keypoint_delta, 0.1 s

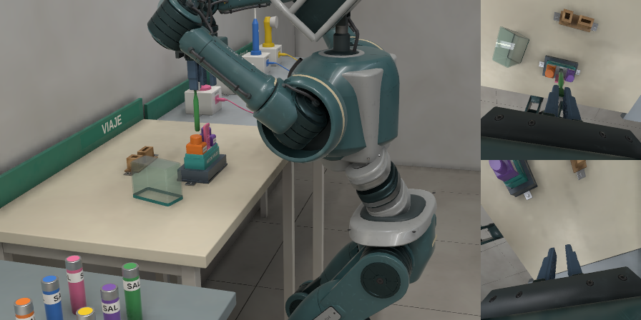R -102 433 1914, 1 100 0, -89 1 45, 19. L -122 388 1684, 0 100 0, 32 0 95, 10. Base. Camera 617, -1 33 94, 100 3 0

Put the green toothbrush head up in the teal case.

R500500500 L499502500501499496504499505 B500500500
